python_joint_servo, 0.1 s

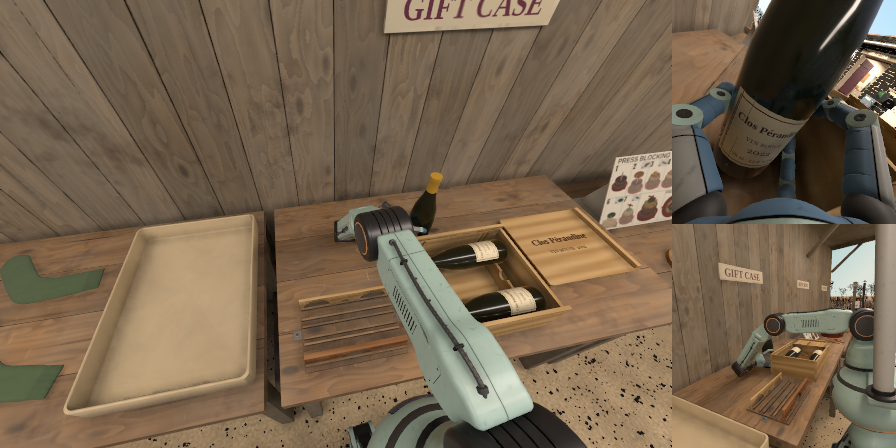R joints -6 82 58 -77 99 -124, 550 -182 885, -17 -99 0, -99 17 0, 76, tips 0 -65 146, 28 24 145, -28 24 145. Torso joints 313. Base. Camera 46 196 1563, 65 -12 -75, -18 -98 0
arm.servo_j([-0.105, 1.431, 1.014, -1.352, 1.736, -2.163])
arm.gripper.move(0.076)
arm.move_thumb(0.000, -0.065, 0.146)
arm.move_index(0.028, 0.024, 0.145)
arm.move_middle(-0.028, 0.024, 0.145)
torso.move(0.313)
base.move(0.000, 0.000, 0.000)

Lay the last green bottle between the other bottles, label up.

arm.servo_j([-0.107, 1.366, 1.083, -1.344, 1.730, -2.157])
arm.gripper.move(0.061)
arm.move_thumb(0.000, -0.033, 0.144)
arm.move_index(0.017, 0.002, 0.139)
arm.move_middle(-0.015, 0.001, 0.138)
